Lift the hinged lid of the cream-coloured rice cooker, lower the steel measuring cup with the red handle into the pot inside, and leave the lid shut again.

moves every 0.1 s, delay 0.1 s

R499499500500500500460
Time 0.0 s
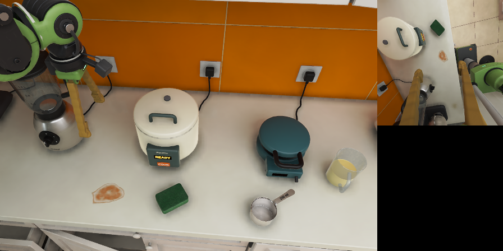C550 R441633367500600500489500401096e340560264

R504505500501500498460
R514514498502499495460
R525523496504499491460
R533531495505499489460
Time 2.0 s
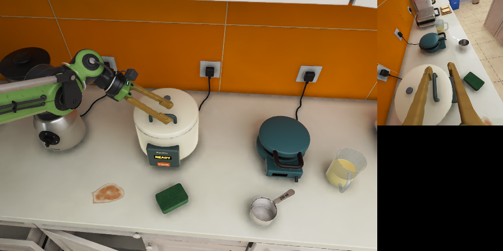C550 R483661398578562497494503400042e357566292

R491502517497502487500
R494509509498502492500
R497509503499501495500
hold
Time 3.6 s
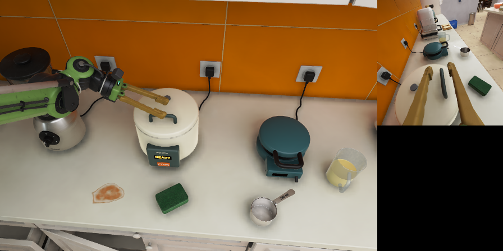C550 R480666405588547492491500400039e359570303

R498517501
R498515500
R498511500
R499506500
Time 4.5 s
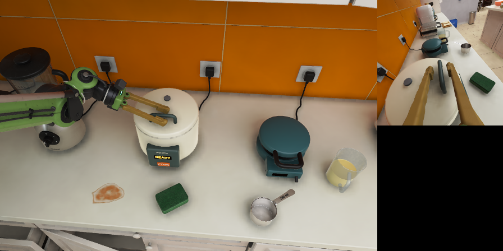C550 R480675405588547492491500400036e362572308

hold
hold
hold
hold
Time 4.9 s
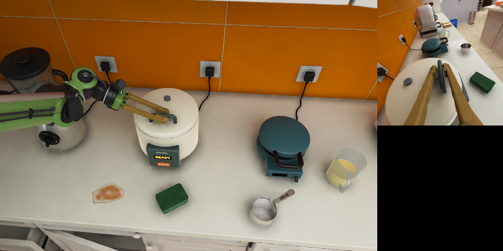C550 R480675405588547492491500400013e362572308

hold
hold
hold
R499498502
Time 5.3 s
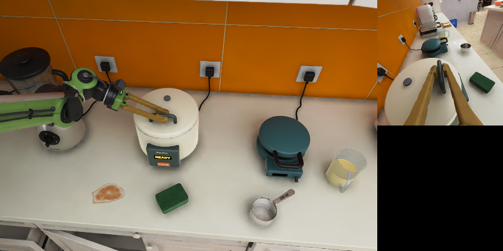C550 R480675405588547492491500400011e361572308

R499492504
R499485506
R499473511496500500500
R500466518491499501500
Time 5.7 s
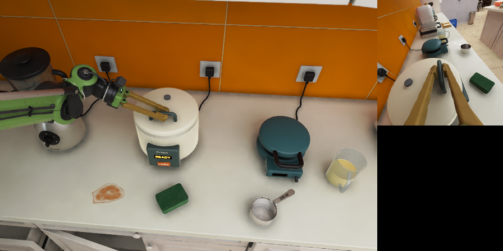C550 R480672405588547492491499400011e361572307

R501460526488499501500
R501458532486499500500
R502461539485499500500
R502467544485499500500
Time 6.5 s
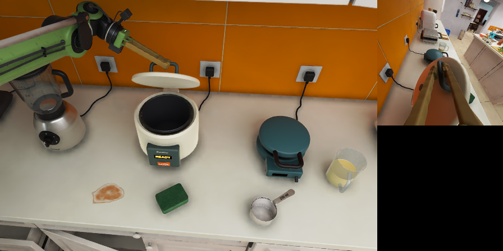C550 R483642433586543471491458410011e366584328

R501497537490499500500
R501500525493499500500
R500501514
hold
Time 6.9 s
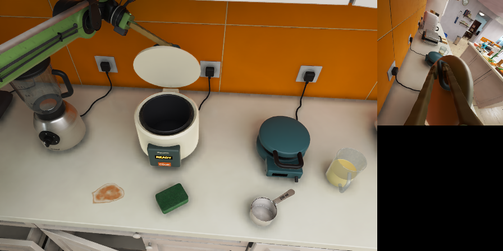C550 R484639449586539466492444417011e369598343

hold
hold
R499501501500500501519
hold
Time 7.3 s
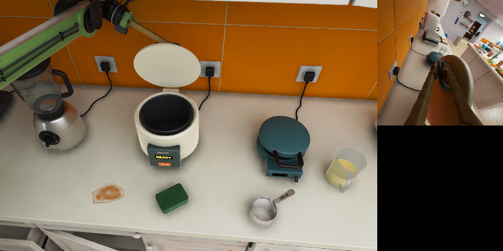C550 R484639450586538466492444417011e370599344

hold
R499501500
hold
hold
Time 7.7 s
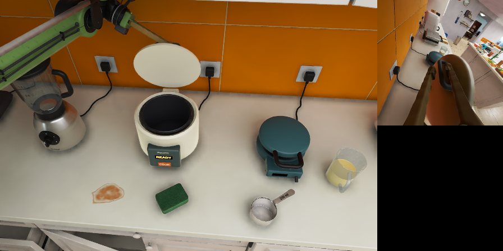C550 R484640450585539466493444417029e370599344

hold
hold
R498494504
R496486510
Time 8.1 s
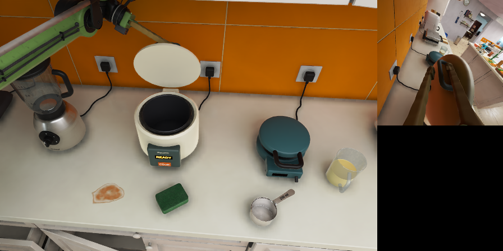C550 R484640450585539466493444417030e370599344

R496481512499498498515
R498480510497496494500
R502480503494495491500
R507479497491494488500
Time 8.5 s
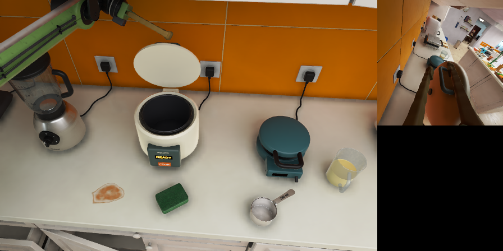C550 R484632454589534468493442419041e369600346

R512475486489495486500
R517472476488496486500
R520472468488497489500
R521472462489499492500
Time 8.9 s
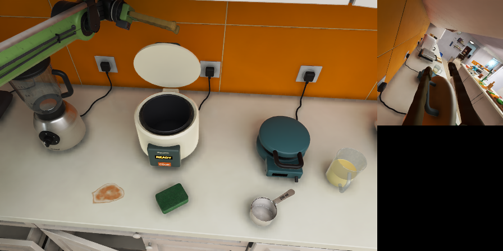C550 R491621447595511471486431429045e368595340

R522476460491500494500
R526484459494501498500
R530495459496501502500
R532507462498501506500
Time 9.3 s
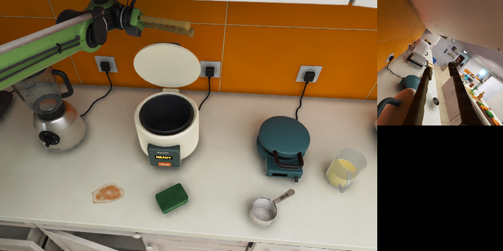C550 R502613429595502470482424438045e370586328

R534517466500501509500
R534524469502501511500
R532529472503500513500
R531531473503500514500
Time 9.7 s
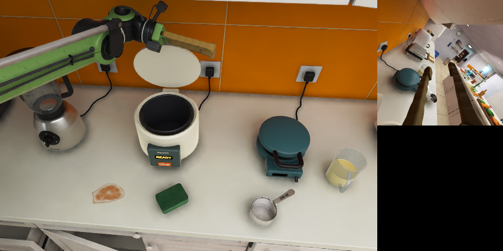C550 R518622414594516469493422438045e374583320

R530532473504500515500
R530533472505500516500
R528532471506500516500
R527533471507500516500
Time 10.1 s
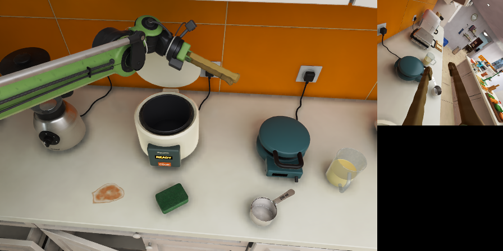C550 R532636401588538471510427433045e380582316

R526533471507499516500
R526534470507499516500
R525534470507500516500
R524535472507500516500
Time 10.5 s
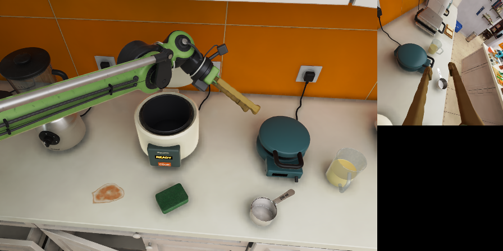C550 R544652388576561477526438426045e387583310

R523535471508499515500
R522536471508499515500
R522537472508500515500
R523537473508500515500
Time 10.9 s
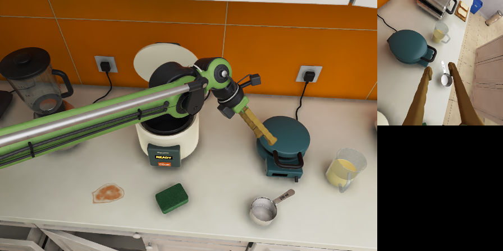C550 R555669375560579486539455420045e397586306

R521537473508499514500
R521538473508499514500
R519539474508500515500
R518540475509500516500
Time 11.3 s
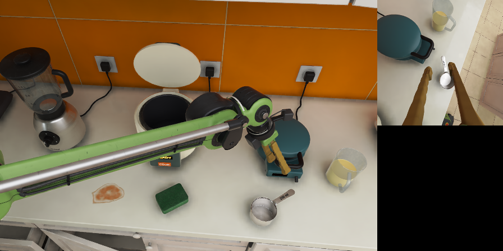C550 R565686363541591496548475416045e410593301

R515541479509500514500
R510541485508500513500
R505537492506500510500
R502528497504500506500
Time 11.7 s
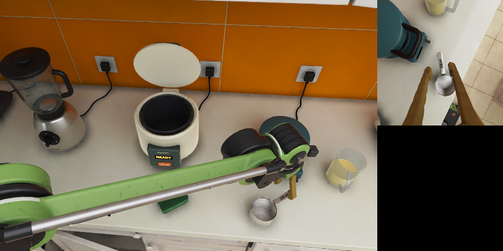C550 R571705354522597508551496414045e425605298

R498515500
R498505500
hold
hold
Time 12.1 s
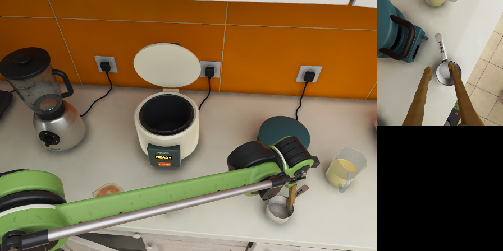C550 R571711354518598511551500414045e429610297

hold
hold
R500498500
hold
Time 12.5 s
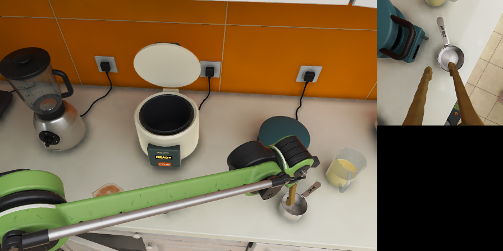C550 R572711354518598511551500414045e429610297

hold
hold
R509497501500498499495
R520496502501496498500
R527496504502496498500
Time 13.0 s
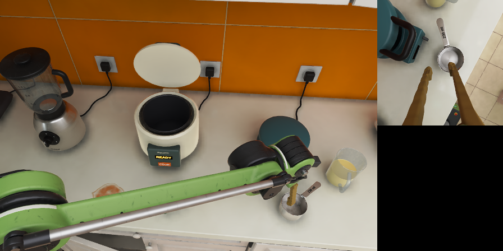C550 R573710354519598511552500414045e430611297

R528496506502496497500
R528498508502496497500
R527502509502497497500
R524507508501498497500
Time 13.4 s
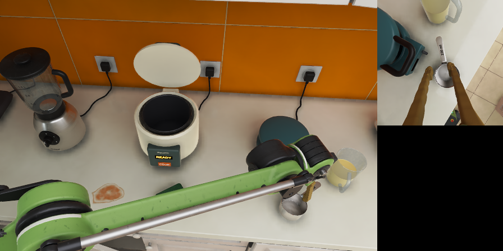C550 R586710356520597514557500418040e437623298

R518512508
R511514506501499499500
R505515503
R502513501
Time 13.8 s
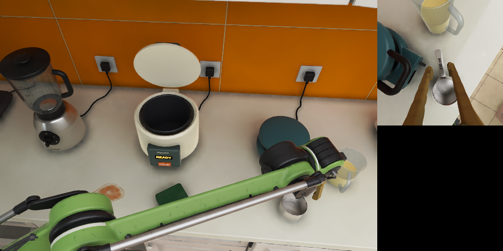C550 R594715360522596516559500419040e444637301

R501512501
R500506501
hold
R500498501500500500460
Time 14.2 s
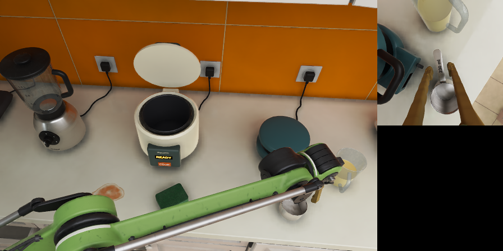C550 R595720360522596517559500419040e445639301

hold
hold
hold
R500499500
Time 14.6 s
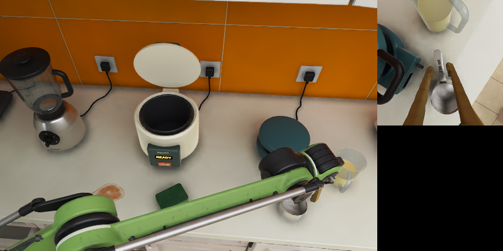C550 R595720360522596517559500419030e445639301

hold
hold
hold
hold
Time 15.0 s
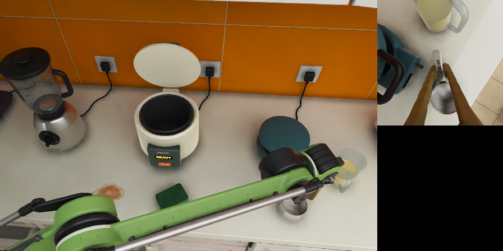C550 R595720360522596517559500419014e445639301

hold
hold
hold
R499488500
R497476500500501499500
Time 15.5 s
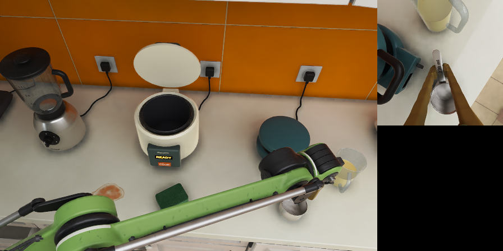C550 R595720360522596517559500419013e445639301

R490468502500502499500
R483466504500502498500
R476466507500502498500
R469466510500503499500
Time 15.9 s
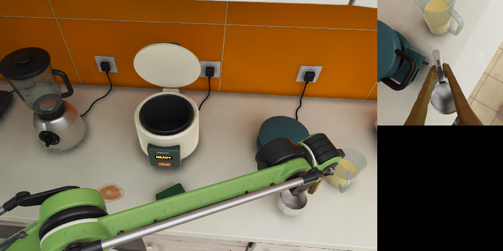C550 R591709360524596516557499418013e440628300

R466468512500503499500
R462468514501503499500
R459468516501503499500
R459471518501503499500
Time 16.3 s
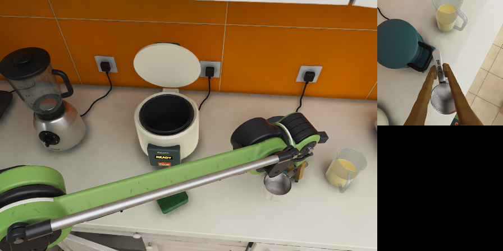C550 R576695365527595516554499416013e426608300

R458472519501503500500
R458473520501502500500
R458474522501502499500
R457476523501502499500
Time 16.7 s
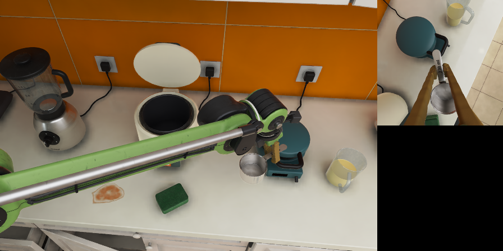C550 R559683374529594516550499413013e411594300

R456477524502502499500
R457480525502502499500
R457482526501502499500
R457484528
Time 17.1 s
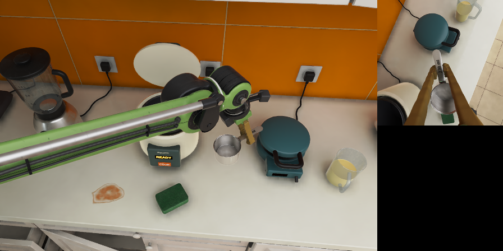C550 R540673384532593518547500412013e397583299

R457486529501501499500
R458488530501502499500
R458490532501502499500
R459493533501501499500
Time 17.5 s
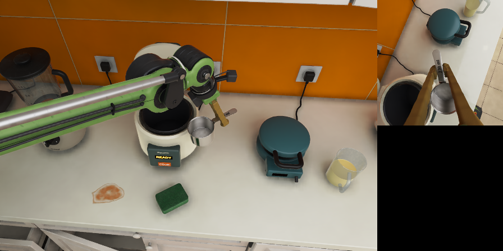C550 R521667397535592517545500410013e386578300

R459495533501500498500
R459496534501501498500
R461498534
R464501532500500499500
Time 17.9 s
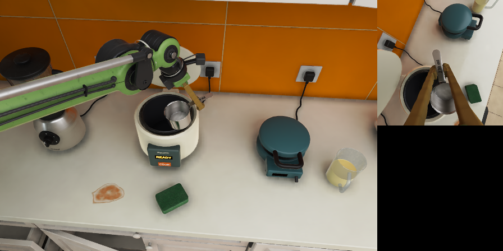C550 R504665412538591518543500410013e377575302

R470502527501500499500
R477502521
R486501512500500500500
R494501505
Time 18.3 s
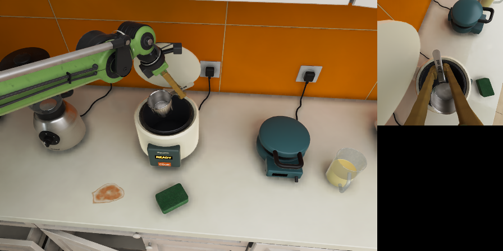C550 R491666424540590518542500409013e373575306

R497499501
hold
hold
R499511501502501496500
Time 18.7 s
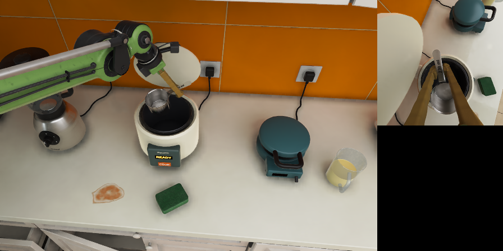C550 R490667425539590518542500409013e373575307

R500524500504501492500
R497532499505501488500
R494535497506501487500
R491534496506501487500
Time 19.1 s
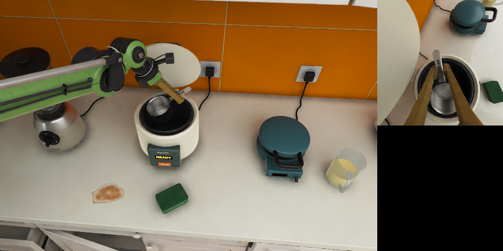C550 R490676425549584523541500409013e371574306

R489532495505500489500
R490527496503500493500
R494523498
R498518500499500503500
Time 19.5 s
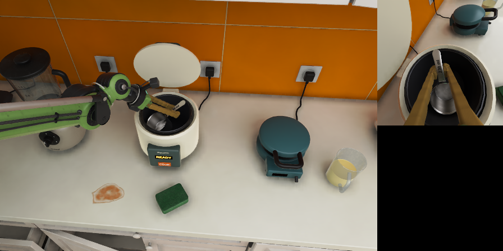C550 R486691423563572529541501409013e370575307

R499515500497500507500
R499513500495500510500
R499512501495500511500
R499510501495500509500
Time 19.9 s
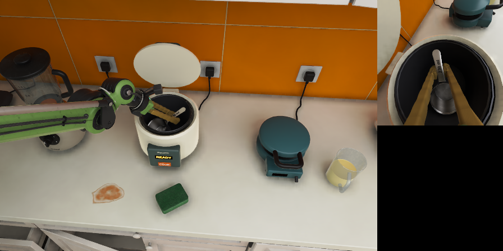C550 R486698423557578526541501409013e373577311

R499506500497500507521
R498503501
hold
hold
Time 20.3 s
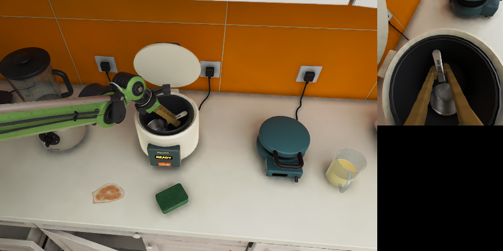C550 R486702423547585522541501409014e376579313

hold
hold
R499499500
hold
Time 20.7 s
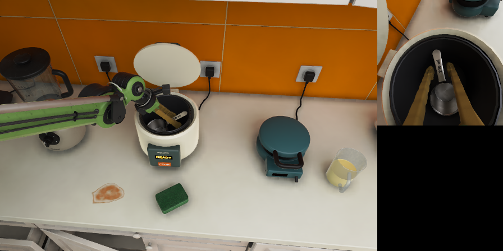C550 R486702423548585522541501409035e376579313

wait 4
R499500500
hold
hold
hold
R496487499499500500500
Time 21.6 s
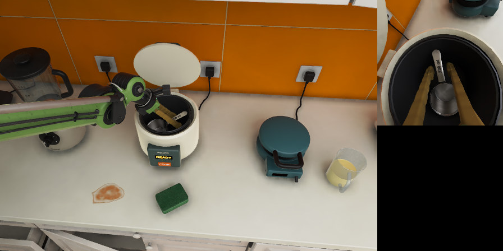C550 R486702423548585522541501409035e376579313

R493474498
R491462497
R491456497500500499500
R491451496499500496500
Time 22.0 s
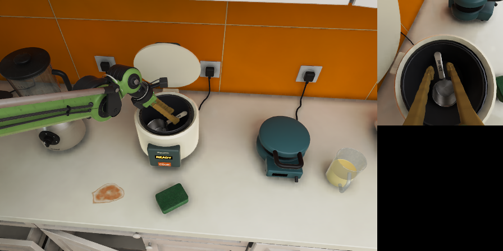C550 R484692422548585521541500409035e372576309

R491448496497499492500
R495448498495499487500
R500449499495500483500
R501452500495500482500
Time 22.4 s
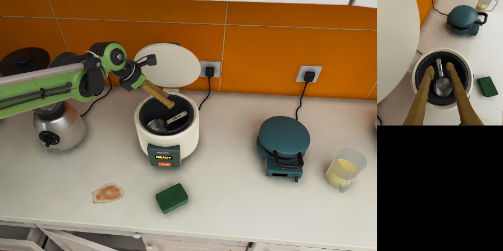C550 R481670420556581518541491409035e364570301

R501454498495499481500
R500455498496499481500
R499456498496499481500
R499459499497500481500
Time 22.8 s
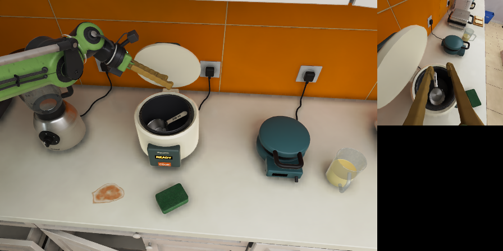C550 R482649420576564514538474411035e358567296

R499460501498500480500
R498460504498500480500
R497461508498501481500
R497462515499502480500
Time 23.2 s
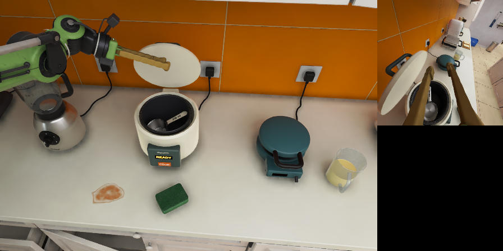C550 R482632420590542512529461412035e354566294

R497465522499503481500
R498475531498505483500
R499487539498508486500
R500501543498510491500
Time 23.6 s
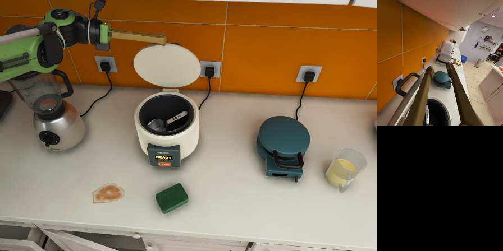C550 R481617429598517507514454413035e355569302

R501510542497511496500
R502515537497511501500
R502520532497512505500
R502522525498512509500
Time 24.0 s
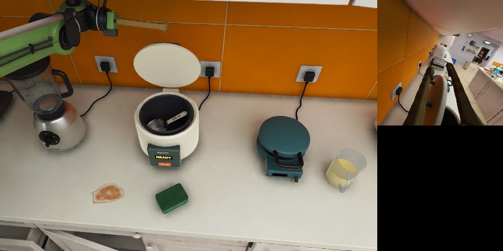C550 R482620446599511490497449414035e362583327

R501521518498511512500
R499519510498510514500
R497518503499509515500
R497516496500506512500
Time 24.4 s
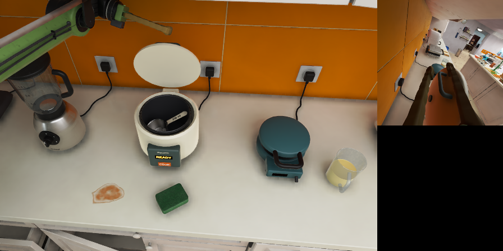C550 R484630455592527472491445417035e367598343

R499515491500503508500
R501515490500502504500
R501514490
R501510492
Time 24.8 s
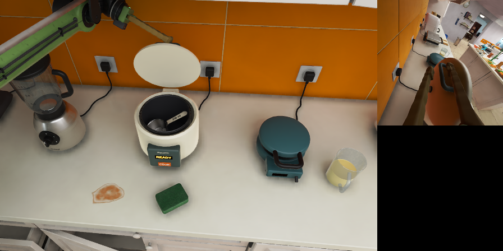C550 R484637452586538466493444418035e370600345

R500504496
hold
hold
hold
